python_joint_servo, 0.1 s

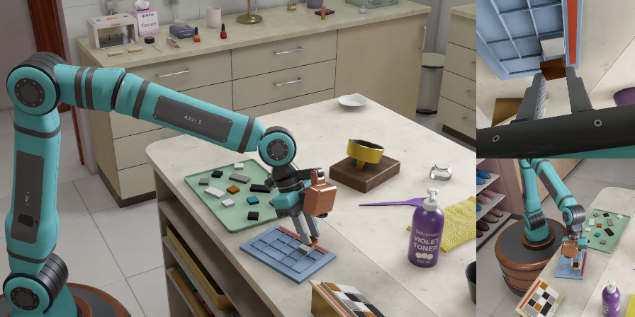R joints 51 8 101 -18 50 42, 487 -612 59, 4 -44 -90, 99 10 0, 26. Camera -371 -1311 849, 60 65 -47, 73 -69 -3
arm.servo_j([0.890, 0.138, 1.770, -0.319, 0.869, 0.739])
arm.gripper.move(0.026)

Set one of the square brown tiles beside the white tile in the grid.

arm.servo_j([0.893, 0.174, 1.744, -0.351, 0.884, 0.828])
arm.gripper.move(0.018)
